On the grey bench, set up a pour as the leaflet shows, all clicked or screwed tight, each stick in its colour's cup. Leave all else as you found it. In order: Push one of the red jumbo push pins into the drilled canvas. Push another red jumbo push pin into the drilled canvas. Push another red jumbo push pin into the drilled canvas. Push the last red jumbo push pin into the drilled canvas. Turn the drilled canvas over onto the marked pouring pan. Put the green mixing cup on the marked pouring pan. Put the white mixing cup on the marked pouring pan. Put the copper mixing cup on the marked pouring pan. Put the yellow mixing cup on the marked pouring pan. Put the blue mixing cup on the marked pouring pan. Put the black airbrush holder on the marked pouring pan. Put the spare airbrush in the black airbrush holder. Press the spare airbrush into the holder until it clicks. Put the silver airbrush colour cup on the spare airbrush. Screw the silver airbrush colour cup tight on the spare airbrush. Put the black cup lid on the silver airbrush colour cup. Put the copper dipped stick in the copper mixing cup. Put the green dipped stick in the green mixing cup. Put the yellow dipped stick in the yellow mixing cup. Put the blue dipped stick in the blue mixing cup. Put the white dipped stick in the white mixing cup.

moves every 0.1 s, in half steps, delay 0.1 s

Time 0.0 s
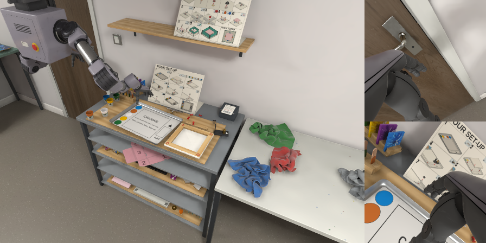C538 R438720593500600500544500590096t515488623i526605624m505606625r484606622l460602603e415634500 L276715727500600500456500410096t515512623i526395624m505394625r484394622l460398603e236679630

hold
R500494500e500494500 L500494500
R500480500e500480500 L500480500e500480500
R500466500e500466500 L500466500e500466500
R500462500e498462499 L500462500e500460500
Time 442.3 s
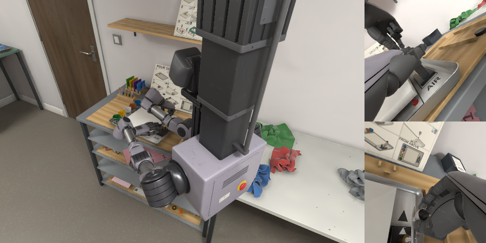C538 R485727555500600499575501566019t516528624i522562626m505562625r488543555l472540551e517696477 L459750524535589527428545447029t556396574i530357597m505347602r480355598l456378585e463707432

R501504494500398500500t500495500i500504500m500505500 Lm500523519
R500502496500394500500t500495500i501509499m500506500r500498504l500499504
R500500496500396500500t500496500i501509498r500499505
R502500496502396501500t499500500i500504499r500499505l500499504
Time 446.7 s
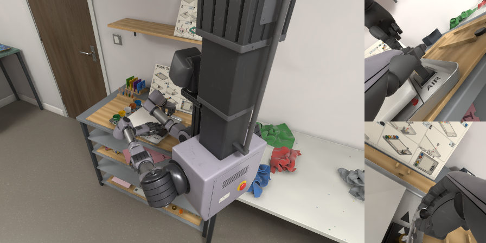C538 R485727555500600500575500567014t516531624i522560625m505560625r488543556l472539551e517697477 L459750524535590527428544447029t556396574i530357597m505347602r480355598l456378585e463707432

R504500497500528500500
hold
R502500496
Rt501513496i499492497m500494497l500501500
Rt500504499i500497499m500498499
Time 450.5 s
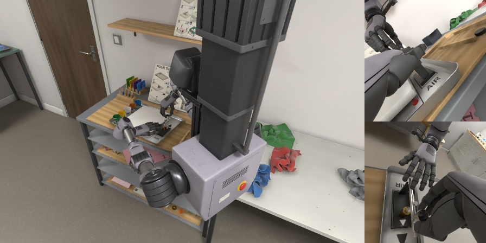C538 R485727555500600500410500456018t515527624i522561625m505559626r489540566l473538559e539696498 L459750524535590527428545447029t556396574i530357597m505347602r480355598l456378585e463707432

R501504498501580498500t501517495i499488497m500493495r500500497l500500497
R501502498500602500500t502519495i499487496m500491495
R501502498500604500500m500492496r500500497
R501502498500606500500r500500497l500500498
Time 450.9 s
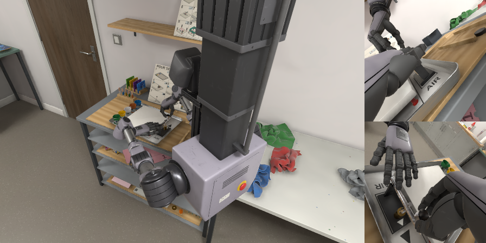C538 R485727555501600500402501517015t515529624i521559626m505558625r489540563l473538556e541712488 L459750524535589527428545447029t556396574i530357597m505347602r480355598l456378585e463707432

R501502498500608500500t502517495i499487496l500500498
R501502498501608498500r500500497l500500498
R499502497501606498500l500501498
R499502497501606498500i499487495r500501497l500501498
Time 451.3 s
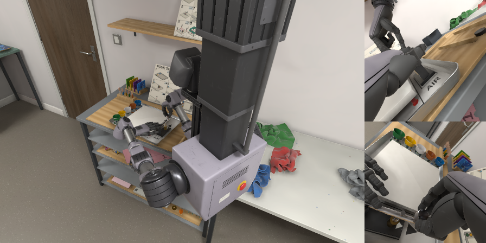C538 R485727555500600499433501575015t515529624i521559626m505558625r489540559l473538554e536718478 L459750524535590527428545447029t556396574i530357597m505347602r480355598l456378585e463707432

R501502498501604498500
R501502498499606497500m500492497r500501498l500501498
R499502497499608497500
R499502497499606497500 Lm499524519
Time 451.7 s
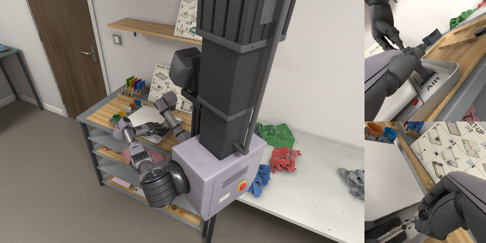C538 R485727555499600499501501600015t514529624i521559626m505558625r488541557l472539552e526715470 L459750524535590527428545447029t556396574i530357597m505347602r480355598l456378585e463707432

R499502497499606497500m500493497r500502499l500501499
R499502497499604497500
R499502497499598497500
R500502496499566497500
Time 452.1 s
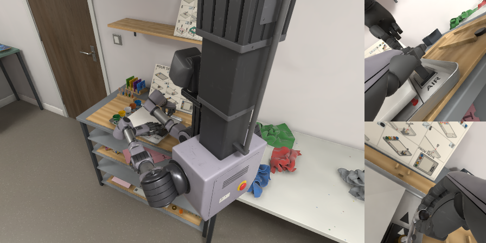C538 R485727556500600500574500567015t513529624i521558626m505559625r488543556l472540551e517697477 L459750524535589527428545447029t556396574i530357597m505347602r480355598l456378585e463707432

R500502496498528499500t504518495
R500502496 Lm499523519
hold
Rt503514496i499490496m500494497
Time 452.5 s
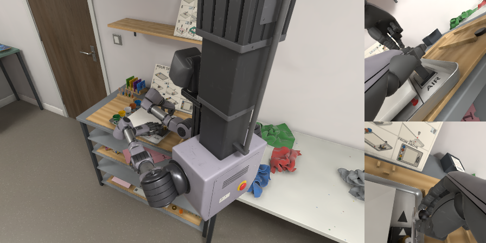C538 R485727556501600500582499557015t514529624i521559626m505559625r488543556l472540551e516692479 L459750524535589527428545447029t556396574i530357597m505347602r480355598l456378585e463707432

Rt501505499i500496499m500498499
R498504495499500502500t500499500i500499500m500501500
Ri500501500
R498504495499496502500t500499500
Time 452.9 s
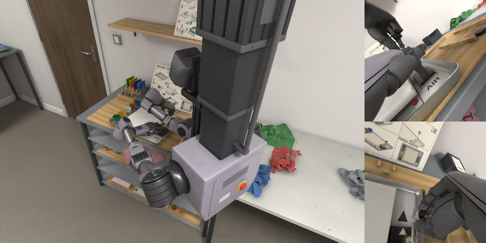C538 R485727555500600500582500557018t514528624i522561626m505560626r488543556l472540551e516693479 L459750524535589527428545447029t556396574i530357597m505347602r480355598l456378585e463707432

R497504496500462500500t500499500m500501500
R497504496500422500500t500497500i500501500m500502500
R498504495500400500500t500494500i501507499m500507499r500499502l500499502
R500500496500394500500i501510499m500509499r500499505l500499504
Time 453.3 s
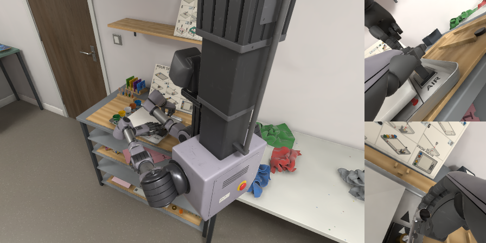C538 R485728555500600499549501587023t514525624i522563626m505564626r488543556l472540551e519706473 L459750523535589527428545447029t556396574i530357597m505347602r480355598l456378585e463707432

R501500498500396500500t501498500r500499505l500499504
R502502496500394500500t501501500i500503500m500502500r500499505l500499505
R502502496502394501500i500499500r500499505l500499504
R500500496502394501500t500502500r500499504l500499504
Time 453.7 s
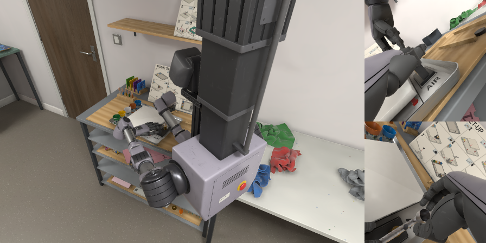C538 R484727555500600499487501599032t515523624i523571625m505570625r488541562l473539556e525715470 L459750524535590527428545447029t556396574i530357597m505347602r480355598l456378585e463707432

R501500498500392500500t500501500r500499503
R502500496500394500500i500499500r500499502l500499502
R502500496499394502500
R502502496497394501500
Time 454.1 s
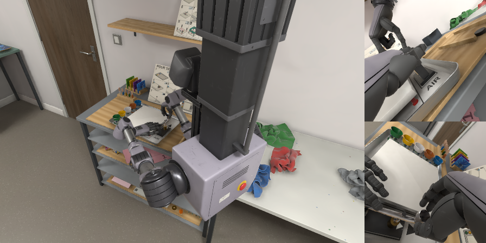C538 R484727555500600501417500556030t515525624i522569625m505569625r489540566l473538560e537718480 L459750524535590527428545447029t556396574i530357597m505347602r480355598l456378585e463707432

R504502497497392501500
R504500497497392501500
R505500498497396501500
R503500499497400501500
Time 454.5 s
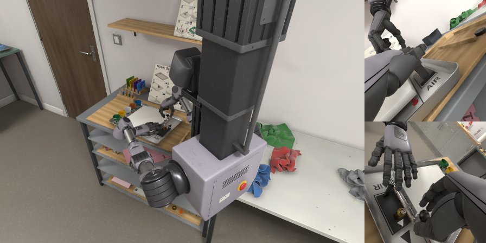C538 R485728554500600500401500484030t515525624i522569625m505569625r489540566l473537560e541706494 L459750524535590527428545447029t556396574i530357597m505347602r480355598l456378585e463707432

R503500499497432501500
R502500496 Lm499523520
hold
R502502496500500500500 Lm499523520
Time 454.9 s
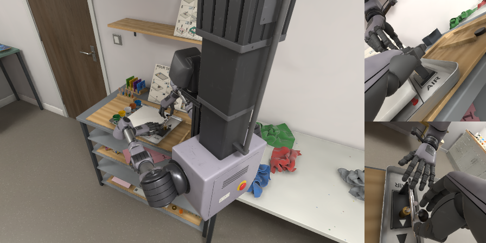C538 R485727554500600499411500455030t515525624i522569625m505569625r489540566l473537560e539695498 L459750523535590527428544447030t556396574i530357597m505346601r480355598l456378585e463707432

Lm499523520
hold
Rt500501500i500499500m500499500 Lm499522519
Rt500504500i500495500m500495500 Lm499522519
R501504498501500498500 Lm499522519
Rt500504500i500495500m500495500 Lm499523519
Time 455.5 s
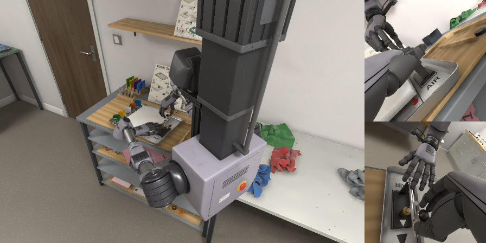C538 R485727555500600500411500455023t515527624i522565625m505566625r489540566l473537560e539695498 L459750523535590527428544447030t556396574i530357597m505346601r480355598l456378585e463707432

Rt500504500i500495500m500495500 Lm499523519
Rt500499500i500495500m500495500 Lm499523519
Rt500499500i500495500m500495500 Lm499524519
Ri500499500m500495500
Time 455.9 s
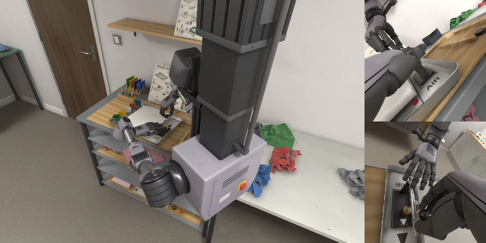C538 R485728555500600500411500455019t515527625i522561626m505560626r489540566l473537560e539695498 L459750524535590527428545447029t556396574i530357597m505346602r480355598l456378585e463707432

R501502498500506500500t500509498i500497499m500498499l500500499
R503502499500538500500t501516496i500495498m500496498r500500497l500500498 Lm499523519
R501502498500576500500t502522494i499491497m500493496l500500497 Lm499523519
R500502496500598500500t502519495m500492496r500500497 Lm499523519
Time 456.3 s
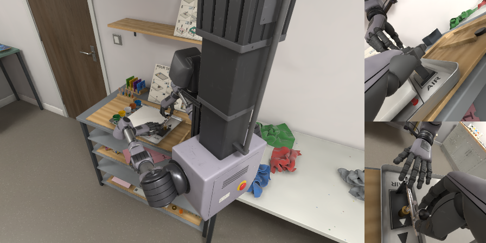C538 R485728555501600500402501479015t515530624i522560625m505560626r489540564l473537558e541704495 L459750524535590527428545447029t556396574i530357597m505347602r480355598l456378585e463707432

R499502497500606500500t502518494i499489496m500490495r500500497l500500498 Lm499523519
R499502497500606500500r500500497l500500498 Lm499523519
R498502499500606500500l500500498 Lm499523519
R498502499501608498500i499490497r500501497l500500498 Lm499523519
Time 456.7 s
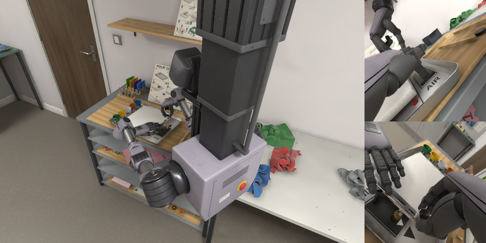C538 R485728555500600499410500543014t514531624i522560625m505560625r489540561l473537556e540715485 L459750524535590527428545447029t556396574i530357597m505347602r480355598l456378585e463707432

R498500499501606498500
R501500498501608498500t504518494m500491496r500501497l500501498 Lm499523520
R501502498501606498500 Lm499523520
R500502500501606498500 Lm499523520
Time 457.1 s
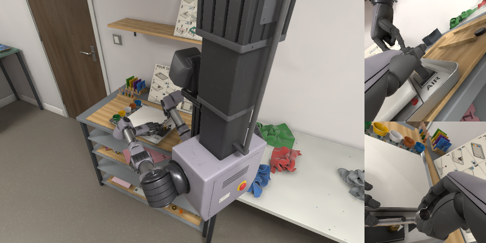C538 R485728555499600499473500596014t512531624i522559625m505560625r488541557l473538553e528717471 L459750523535590527428544447030t556396574i530357597m505346601r480355598l456378585e463707432

R503500499501606498500t507518495m500490496r500501499l500501498 Lm499524520
R503500499499608497500 Lm499524520
R503500499499608497500t511519494i499494497r500501499 Lm499524520
R502500501501608498500t506513497i500499500m500490496r500501499l500501499 Lm499524520
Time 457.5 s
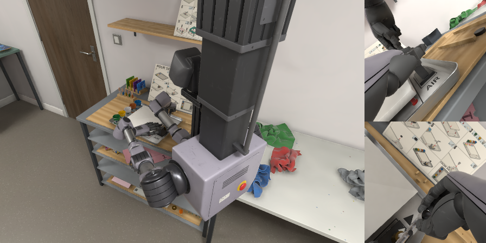C538 R485728555500600499545500589009t517534624i521554624m505562626r488542556l472539551e520707472 L459750524535590527428544447030t556396574i530357597m505346601r480355598l456378585e463707432

R502500496500602500500t502511497m500488495 Lm499524520
R501500494500570500500t497508497i500499500m500490496 Lm499524520
R499502497500476500500t497508496i500496498m500489495 Lm499524520
R498506495t498507497 Lm499524519
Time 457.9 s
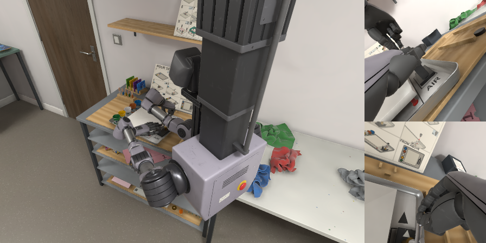C538 R485727557500600501574499567000t518543621i521554624m505560626r488543556l472540551e517697477 L459750524535589528427545448029t556396574i530357597m505347602r480355598l456378585e463707432

Rt499507498i500494498m500489496 Lm499524519
hold
Lm499524519
Rt499507498i499493498m500489496
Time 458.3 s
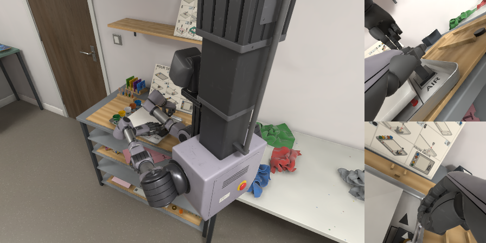C538 R486727556501600501567499574000t518544621i521554624m505558626r488543556l472540551e518701475 L459750524535589527427545448029t556396574i530357597m505347602r480355598l456378585e463707432

Rm500490496 Lm499524519
R494504490496498503500t498499500i500500499m500496497r500499503l500499503 Lm499523519
R491506486t497487502i501509501m500505499r500499506l501498506 Lm499523519
Rt497481503i501514501m500510499r500498509l500499506 Lm499523519
R494504490497490501500t497479503i501512501m500509499r500498507l500499505 Lm499523519
R498502495497462501500t499489501m500506499r500499505l500499504 Lm499523519
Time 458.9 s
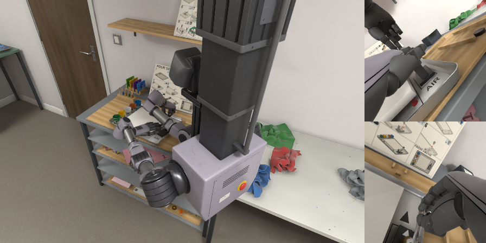C538 R485728555500600500567500574014t516535623i522562625m505565626r488541561l473538556e518701475 L459750523535589527427545448029t556396574i530357597m505347602r480355598l456378585e463707432

R499502497499436502500t500496500m500502500 Lm499524520
R500504496499422502500r500500501 Lm499524520
R499502497500420500500t500501500m500499500 Lm499524520
R499500497502422501500m500499500 Lm499524520
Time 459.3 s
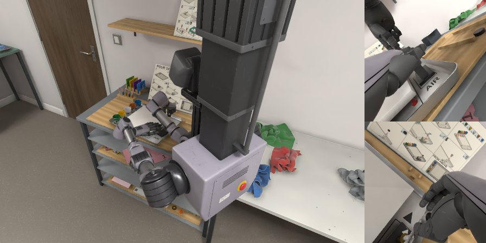C538 R484728554500600499535501594030t515524624i522569625m505570625r489540566l473537560e521709471 L459750523535590527427544447030t556396574i530357597m505346601r480355598l456378585e463707432

R501500498502430501500 Lm499524520
R501502498500458500500 Lm499524520
R501502498500484500500 Lm499524520
Lm499524520
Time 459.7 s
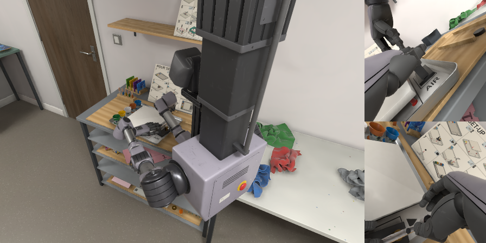C538 R484728554500600499489501599029t515525624i522569625m505569625r489540566l473537560e525716469 L459750523535590527427544447030t556396574i530357597m505346601r480355598l456378585e463707432

Lm499524520
R501500498 Lm499525520
R507500495 Lm499525520
R514500491 Lm499525520
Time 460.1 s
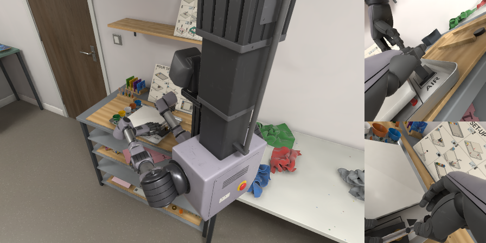C538 R485728554500600500490500599029t515525624i522569625m505569625r489540566l473537560e526716469 L459750523535590527427544448029t556396574i530357597m505346602r480355598l456378585e463707432

R518500491 Lm499524520
R515502492 Lm499524520
R510500494 Lm499524520
Lm499525520
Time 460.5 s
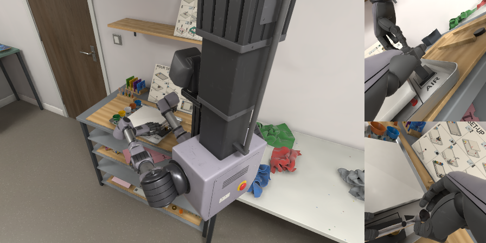C538 R488728553500600500490500599029t515525624i522569625m505569625r489540566l473537560e527718468 L459750523535590527427545448030t556396574i530357597m505346602r480355598l456378585e463707432

Lm499525521
Lm499525521
Rt500501500i500497500m500498500 Lm499525521
R498502499t500504500i500495500m500496500 Lm499525521
Ri500495500m500496500 Lm499525520
Rt500504500i499495500m500496500 Lm499525520
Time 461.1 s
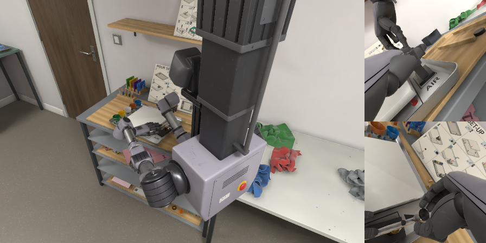C538 R487728553500600499490500599024t515527624i522565625m505567625r489540566l473537560e527718468 L459750523535590527427545448030t556396574i530357597m505346602r480355598l456378585e463707432

Rt500504500i499495500m500496500 Lm499525520
Ri499495500m500496500 Lm499525520
Rt500499500m500496500 Lm499525520
Ri500499499m500496500 Lm499525520
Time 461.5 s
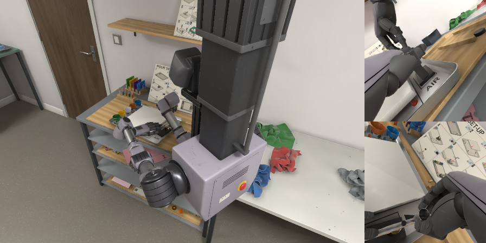C538 R487727553500600500490500599018t515529625i522561626m505562625r489540566l473537560e527718468 L459750523535589527427545448029t556396574i530357597m505347602r480355598l456378585e463707432

R501502498500504500500t500502500i500497499m500499500 Lm499525520
R501502498500514500500t502520495i499489497m500493497r500500498l500501498 Lm499525520
R499500497501524498500t504534486i498481493m500486492r500500497l500500497 Lm499524520
R501500498501530498500t505541480i498477490m500482490 Lm499524520
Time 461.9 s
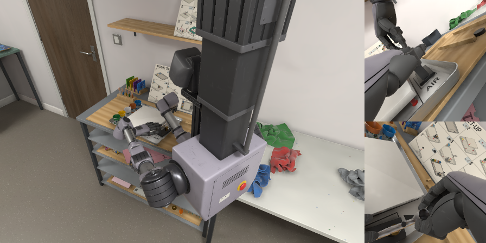C538 R487728553500600500496500600015t515530624i522560626m505560625r489540565l473538559e526717468 L459750523535589527427545448029t556396574i530357597m505347602r480355598l456378585e463707432

R501500498500532500500t506539480r500500497l500500498 Lm499524520
R503500499500532500500t508539480i498477490m500481490r500500497l500500498 Lm499525520
R503500499498528499500l500500498 Lm499525520
R503500499498518499500t511539480r500500497l500500498 Lm499525520
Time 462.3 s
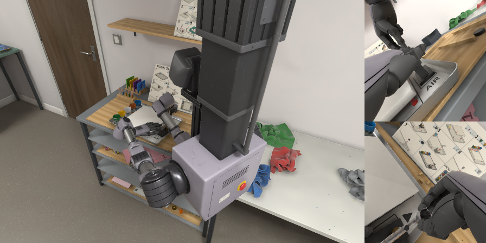C538 R487728553500600500517500598013t510532624i521558625m505560625r489540561l473538556e524715468 L459750523535590527427544447030t556396574i530357597m505346602r480355598l456378585e463707432

Lm499525520
Rt513540480r500501497l500501498 Lm499525520
Lm499525520
Rt510528489i499486494m500487494r500500499l500500499 Lm499525520
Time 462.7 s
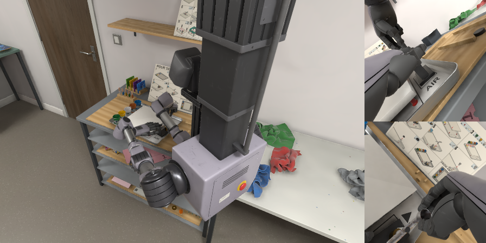C538 R487728553500600500522500598013t509531624i521558625m505560625r488541558l473538553e523714468 L459750523535590527427545448029t556396574i530357597m505347602r480355598l456378585e463707432

Rt502507499i500497499m500497499r500499501l500499501 Lm499525520
Rt500499500i500501500m500501500 Lm499525520
Lm499525520
Lm499525520
R504500497500500500500t500500499i500500499m500501500 Lm499525520
Rt500497499i500503499m500504499 Lm499525520
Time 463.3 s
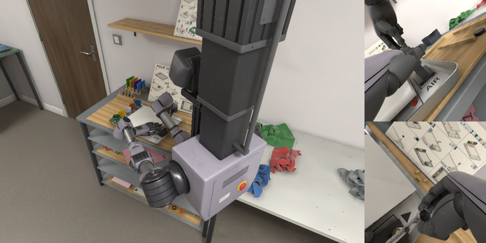C538 R487728553500600500523500597018t509529624i522560626m505562625r489540559l473537554e523714468 L459750523535590527427545448029t556396574i530357597m505347602r480355598l456378585e463707432

Rt503495500i501509499m500508500r500500503l500500502 Lm499525519
Rt505493500i501512499m500508500r500500505l500500504 Lm499525519
Rt505496501i501508500m500505501r500500505l500500504 Lm499524519
Rt503499500i500502500m500501500r500500504l500500503 Lm499525520
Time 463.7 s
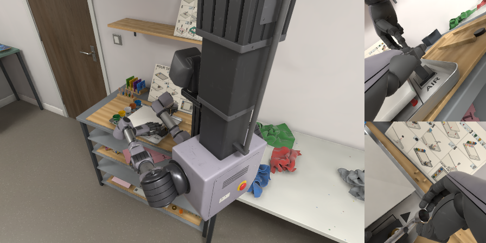C538 R488727553500600500523500597032t513523624i523570625m505570625r489540562l473537557e523714468 L459750523535589527427545448029t556396574i530357597m505347602r480355598l456378585e463707432

Rr500500503 Lm499525520
Rm500499500 Lm499525520
Rl500500501 Lm499525520
Lm499525520
Lm499525521
Lm499526521
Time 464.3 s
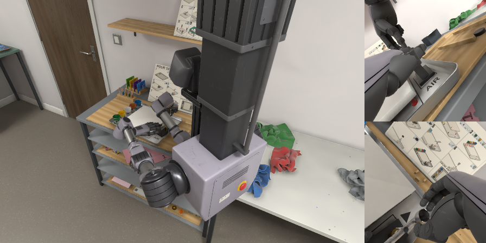C538 R488727553500600500522500597032t514523624i523570625m505570625r489540566l473537560e523714468 L459750523535590527427545447029t556396574i530357597m505347602r480355598l456378585e463707432

R499502497t501501500m500498500 Lm499525521
Rt501504500i500497500m500495500 Lm499525521
Lm499525521
R499502497m500495500 Lm499525521
Rt500503501i500497501m500495500 Lm499525520
